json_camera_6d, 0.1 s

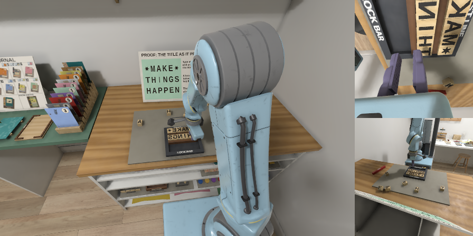R 64 71 678, 0 68 73, -28 -70 65, 21. Camera 620, 0 -69 -72
{"arm": {"position": [0.064, 0.071, 0.678], "rotation": [-0.961, 0.202, -0.190, -0.277, -0.705, 0.653], "gripper": 0.021}}

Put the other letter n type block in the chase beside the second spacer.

{"arm": {"position": [0.108, 0.040, 0.705], "rotation": [-0.886, 0.337, -0.319, -0.463, -0.651, 0.602], "gripper": 0.037}}
